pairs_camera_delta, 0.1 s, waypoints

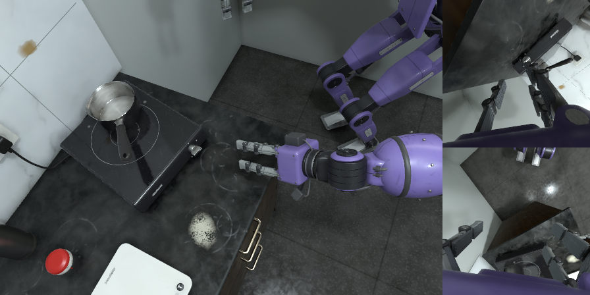R 18 -389 833, 13 45 88, 32 83 -46, 128. L 80 10 814, -69 -14 71, -71 33 -62, 48. Camera 841, -13 -45 -88

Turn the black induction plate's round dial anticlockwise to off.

R: position x=+0 y=+0 z=+0 rotation rx=+0.0 ry=+0.1 rz=+0.0 | L: position x=-18 y=+6 z=+11 rotation rx=-2.0 ry=-2.5 rz=+3.8 grip=-6
